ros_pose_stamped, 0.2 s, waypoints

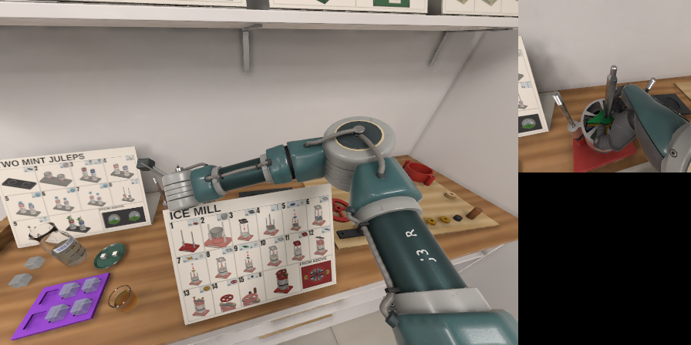R 519 255 172, 13 51 -85, 97 -24 1, 23, tips 16 21 106, 17 73 108, 6 44 79, -10 40 65, -22 40 58. Base. Head 3 37. Camera 140 4 569, 79 4 -61, 5 -100 0
pose: {position: {x: 0.5189, y: 0.2545, z: 0.1725}, orientation: {x: -0.756, y: -0.594, z: -0.219, w: 0.166}}
gripper: {position: 0.0230}
thumb: {thumb_x: 0.0162, thumb_y: 0.0208, thumb_z: 0.1065}
index: {index_x: 0.0170, index_y: 0.0734, index_z: 0.1079}
middle: {middle_x: 0.0061, middle_y: 0.0442, middle_z: 0.0791}
ring: {ring_x: -0.0096, ring_y: 0.0400, ring_z: 0.0653}
little: {little_x: -0.0216, little_y: 0.0397, little_z: 0.0578}
base: {forward: 0.0000, left: 0.0000, turn_left: 0.000}
head: {pan: 0.049, tilt: 0.650}

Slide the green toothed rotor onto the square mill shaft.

pose: {position: {x: 0.5187, y: 0.2542, z: 0.1872}, orientation: {x: -0.761, y: -0.603, z: -0.191, w: 0.145}}
gripper: {position: 0.0225}
thumb: {thumb_x: 0.0160, thumb_y: 0.0209, thumb_z: 0.1065}
index: {index_x: 0.0171, index_y: 0.0726, index_z: 0.1084}
middle: {middle_x: 0.0061, middle_y: 0.0432, middle_z: 0.0750}
ring: {ring_x: -0.0102, ring_y: 0.0400, ring_z: 0.0679}
little: {little_x: -0.0214, little_y: 0.0398, little_z: 0.0580}
base: {forward: -0.0001, left: 0.0001, turn_left: 0.001}
head: {pan: 0.048, tilt: 0.650}
